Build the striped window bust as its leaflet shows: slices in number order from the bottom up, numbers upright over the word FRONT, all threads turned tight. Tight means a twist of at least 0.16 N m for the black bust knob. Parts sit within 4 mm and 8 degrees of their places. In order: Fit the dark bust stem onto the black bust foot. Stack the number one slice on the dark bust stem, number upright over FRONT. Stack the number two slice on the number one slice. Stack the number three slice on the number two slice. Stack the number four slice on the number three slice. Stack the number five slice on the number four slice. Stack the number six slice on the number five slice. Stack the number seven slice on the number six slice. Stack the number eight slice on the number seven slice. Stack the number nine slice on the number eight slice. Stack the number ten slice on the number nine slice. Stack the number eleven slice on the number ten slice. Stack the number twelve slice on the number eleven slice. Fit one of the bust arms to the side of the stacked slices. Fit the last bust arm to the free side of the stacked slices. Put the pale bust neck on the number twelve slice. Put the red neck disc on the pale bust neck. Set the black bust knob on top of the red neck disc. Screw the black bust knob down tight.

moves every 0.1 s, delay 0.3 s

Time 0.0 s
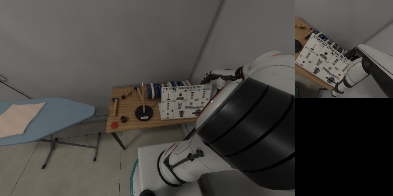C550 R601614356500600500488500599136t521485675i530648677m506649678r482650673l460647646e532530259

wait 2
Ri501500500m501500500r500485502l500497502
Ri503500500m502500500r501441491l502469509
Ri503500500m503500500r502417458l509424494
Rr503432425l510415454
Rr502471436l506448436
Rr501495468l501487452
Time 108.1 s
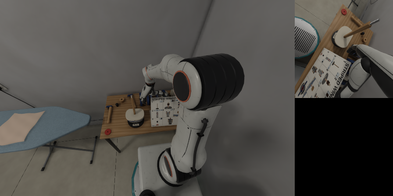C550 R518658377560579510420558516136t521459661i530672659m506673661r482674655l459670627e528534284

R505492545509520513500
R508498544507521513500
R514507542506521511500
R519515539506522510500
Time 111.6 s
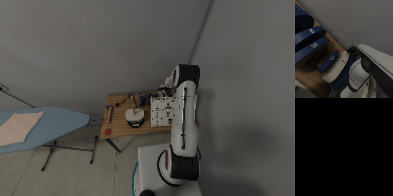C550 R547711427513598486478517596136t521459661i530672659m506673661r482674655l459670627e542567332

hold
hold
hold
hold
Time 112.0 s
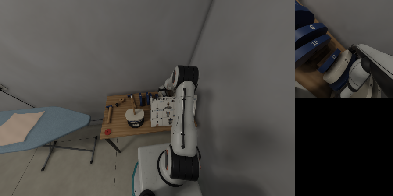C550 R547713428513598486478516596136t521459661i530672659m506673661r482674655l459670627e542570334

R500499503t500507503i500496505m500494505r500495505l501494506
R500499506t500512506i500490509m500489509r500489509l501489510
R499499509t500512507i500488510m500488510r500488510l501488511
R498499510t500497500i500486509m500488509r500487509l500489509
R498499509t500496498i500499499m500501498r500497502l500498502
R499500506t500498498m500504495
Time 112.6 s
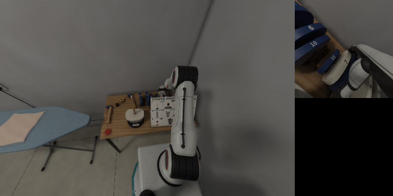C550 R547713429513598486478516596136t521464663i530668664m506667666r482669660l460664633e542571334

R499499504t500507502i500499500m500500499r500499501l500499500
R500499502i500496503r500496503l500497502
hold
R500499500t500504501i500497502m500496502r500496502l499500500
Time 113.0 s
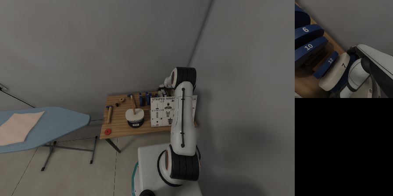C550 R546713433513598486478517596136t522463664i530661668m506663669r482660667l460656640e542573336

Rt500505502i500497502
Rt500506502i500496502m500497502r500497501l499500500
Rt500506502i500496502m500495502r500497501
Rt500506503i500496502m500493503r500497502l500501500
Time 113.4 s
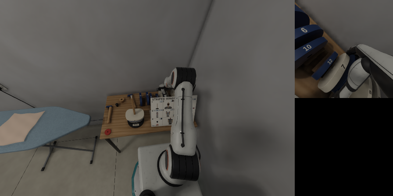C550 R546713434513598486478516596136t522471666i530657672m506659671r482656670l461650644e542573336

Rt499507503i500496502m500492503
Rt499507503i500496502m500491503r500498501l500499500
Rt499508502i500497501m500490502
R500501499t499508503i500497501
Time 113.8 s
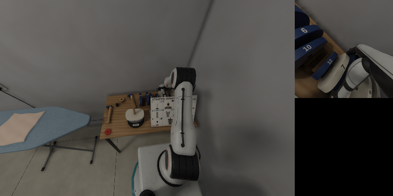C550 R546713434514598487478516596136t522475668i530652674m506660672r482652671l460648645e542573336

Rt499509502m500489502
Rt499510502i500498500m501490502
Rt499508502i500499500
Rt499505501i501508498r498514495l496507496
Ri502514495l494509494
